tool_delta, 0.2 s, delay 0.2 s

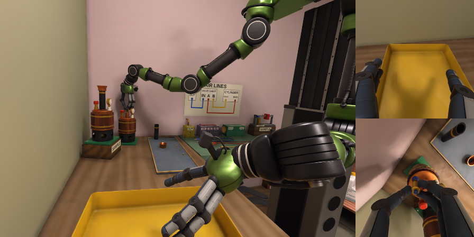R -311 144 1089, 0 100 0, 87 0 -49, 9, tips 0 -14 146, 12 14 147, -12 9 147. L 3 212 293, -81 57 -9, -9 3 100, 126, tips 0 75 145, 12 -74 147, -12 -74 147. Base. Camera 361, 1 18 98, 100 -6 0

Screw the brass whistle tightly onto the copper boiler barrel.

R502500504499499599491t500510495i500491497m500491496 L500500500 B500500500
